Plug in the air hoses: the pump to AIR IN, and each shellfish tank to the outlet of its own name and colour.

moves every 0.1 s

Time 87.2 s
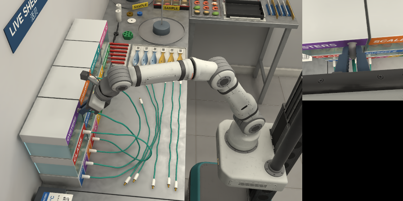C546 R437713439436576506510500600013e561687462

R498500500500500499511
hold
R499500500
hold
hold
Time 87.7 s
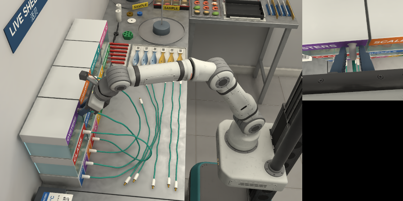C546 R436713439436577506510500600024e560688462

hold
hold
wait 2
R504491500
R510481500
R521476505500503500500
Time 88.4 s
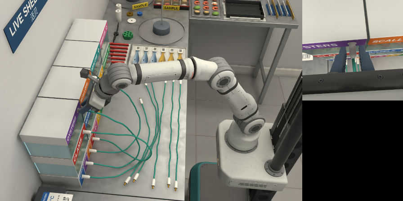C546 R438710439436577506510500600024e561687462

R530478513500506500500
R539485523500510501500
R545494530500513501500
R546501534501515500500
R544506536501516499500
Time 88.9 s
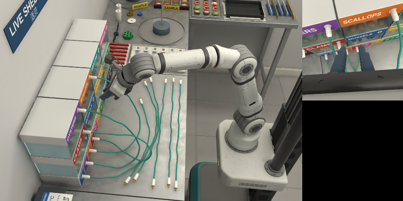C546 R459704452438576519529500596024e582677468

R542512538500516499500
R541516539500517500500
R538521540500517500500
R534525540500517500500
R530529540500518499500
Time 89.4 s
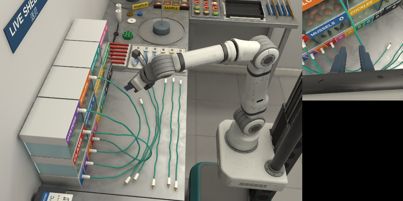C546 R480714473446576537557500582024e601672475

R528532539500518499500
R522537538500517499500
R518540537500516500500
R513543535500516500500
R510545533500515500500
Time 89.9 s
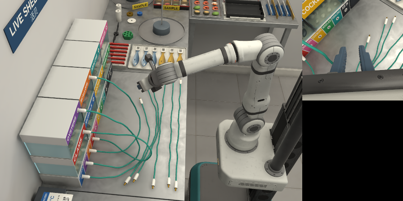C546 R492734493461576552580500560024e604672477

R506547530500514499500
R502549528500513499500
R498550526499512500500
R497550525499510500500
R496550524500508500500
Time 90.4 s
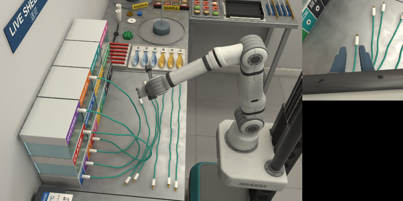C546 R492761509474577559592500540024e590674477

R494549523500507500500
R494545522
R495536519500502500500
R497520510
R499507503
